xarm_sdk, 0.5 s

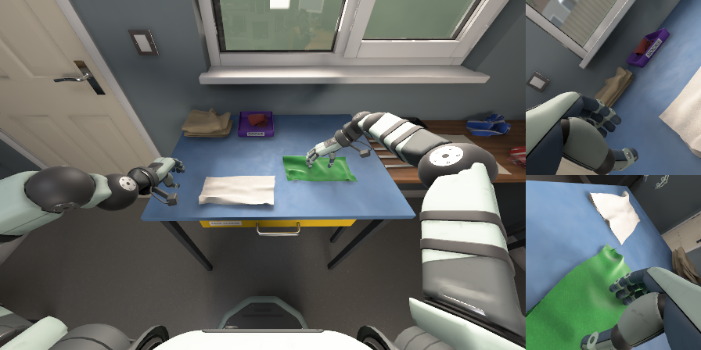R 605 -218 844, 0 0 -100, 1 100 0, 63, tips 12 2 105, 18 77 105, 3 78 105, -10 77 102. L 476 255 922, 33 -3 -94, -94 6 -34, 34, tips 12 -16 104, 17 -63 105, 4 -63 105, -11 -63 102. Base. Head 0 49. Camera 133 1 1327, 66 0 -75, 0 -100 0
right.set_servo_cartesian([604.6, -218.5, 843.9, -179.8, 0.0, 179.7])
right.set_gripper_position(663)
right.move_thumb(12.5, 2.2, 104.9)
right.move_index(17.8, 77.1, 105.4)
right.move_middle(3.3, 78.2, 105.4)
right.move_ring(-10.4, 77.2, 102.2)
left.set_servo_cartesian([475.7, 255.4, 922.4, -160.4, -0.7, -93.7])
left.set_gripper_position(358)
left.move_thumb(12.4, -16.2, 104.2)
left.move_index(17.2, -62.8, 105.1)
left.move_middle(3.5, -62.5, 105.4)
left.move_ring(-10.7, -63.3, 102.0)
base.move(0.0, 0.0, 0.0)
head.move(0.0, 48.7)

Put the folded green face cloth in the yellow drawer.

right.set_servo_cartesian([604.2, -218.8, 837.9, -179.8, 0.0, 179.7])
right.set_gripper_position(650)
right.move_thumb(12.6, 2.0, 105.0)
right.move_index(17.8, 76.9, 105.4)
right.move_middle(3.3, 76.7, 104.4)
right.move_ring(-10.9, 77.3, 102.2)
left.set_servo_cartesian([475.8, 255.4, 922.4, -160.4, -0.7, -93.7])
left.move_thumb(12.5, -16.3, 104.2)
left.move_index(17.2, -62.9, 105.1)
left.move_middle(3.6, -62.1, 105.4)
left.move_ring(-10.6, -63.4, 101.9)
base.move(0.1, -0.1, 0.0)
